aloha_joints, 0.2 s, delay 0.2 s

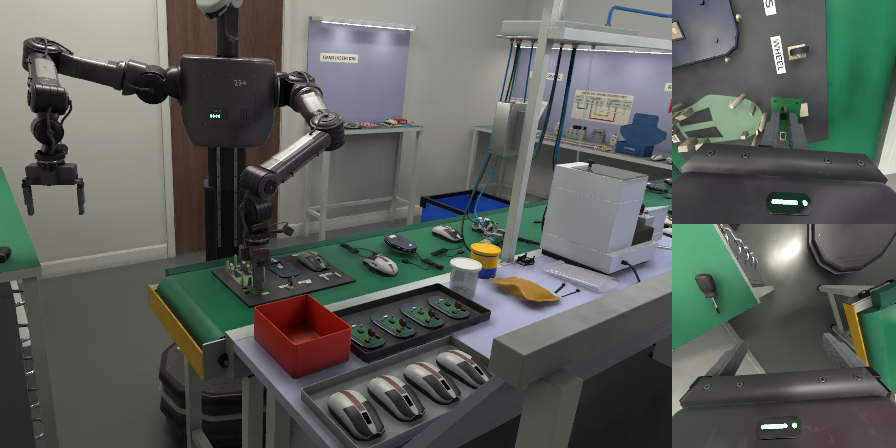R joints -11 104 -4 110 -72 8 112, 373 -456 192, 0 0 -100, 0 100 0, 110. L joints 74 11 -103 63 -69 -10 59, 528 56 25, 4 3 -100, 99 12 4, 13. Torso joints 778. Base. Camera 1830 -71 642, -92 23 -32, 23 97 6
[1.295, 0.195, -1.792, 1.104, -1.202, -0.170, 1.035, 0.12, -0.187, 1.810, -0.064, 1.920, -1.250, 0.134, 1.957, 1.00, 0.778, 0.000, 0.000, 0.000]

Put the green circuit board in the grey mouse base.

[1.294, 0.190, -1.793, 1.095, -1.202, -0.168, 1.032, 0.09, -0.188, 1.810, -0.063, 1.919, -1.250, 0.134, 1.956, 1.00, 0.778, 0.000, 0.000, 0.000]
